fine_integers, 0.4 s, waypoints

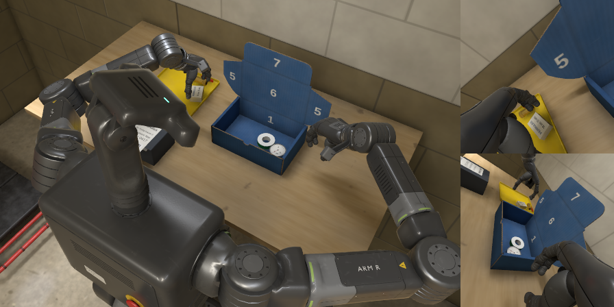R 507 -152 997, 8 15 -98, 48 86 17, 35, tips 14 22 124, 23 72 125, 6 72 125, -10 40 66, -22 39 60. L 568 289 965, 0 -1 -100, -100 -5 0, 84, tips 15 3 124, 24 -96 126, 6 -96 125, -10 -40 66, -21 -39 60. Base. Camera -247 -356 1870, 54 35 -77, 54 -84 0
50670,-15189,99678,7848,29857,2623,3469,1448,2229,12406,2346,7180,12529,588,7217,12509,-1017,4002,6623,-2160,3869,5989,56751,28886,96486,22669,-21622,100,8397,1468,287,12430,2411,-9612,12552,631,-9609,12505,-974,-3981,6611,-2104,-3899,5966,0,0,0

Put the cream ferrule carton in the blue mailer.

50716,-15231,99645,7847,29861,2630,3482,1459,2218,12406,2380,7236,12529,591,7262,12495,-1025,4006,6589,-2131,3864,5997,61074,33086,92414,26250,-17207,48,8402,1475,278,12433,2408,-9629,12549,624,-9610,12490,-979,-3972,6607,-2081,-3896,5966,-2,4,1
